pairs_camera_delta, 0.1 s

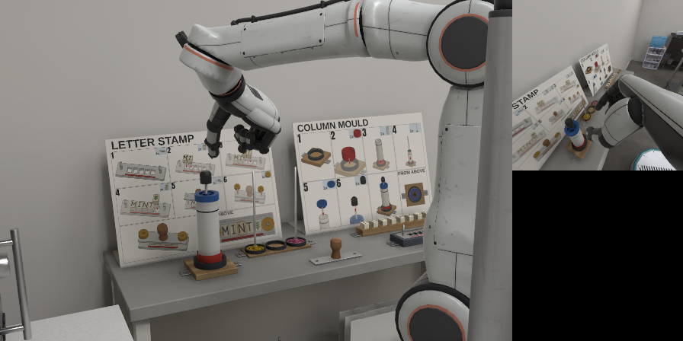R -54 -47 1160, -32 68 66, 82 -15 55, 29, tips 21 32 176, 22 101 178, 9 62 105, -14 57 94, -31 56 84. Camera 515, -2 -97 -23

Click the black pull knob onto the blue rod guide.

position x=+6 y=-4 z=-9 rotation rx=-0.4 ry=+0.2 rz=-0.2 grip=+1 thumb thumb_x=+0 thumb_y=-1 thumb_z=+0 index index_x=+0 index_y=+1 index_z=+0 middle middle_x=+0 middle_y=+0 middle_z=+0 ring ring_x=+0 ring_y=+0 ring_z=-1 little little_x=+1 little_y=-1 little_z=+1
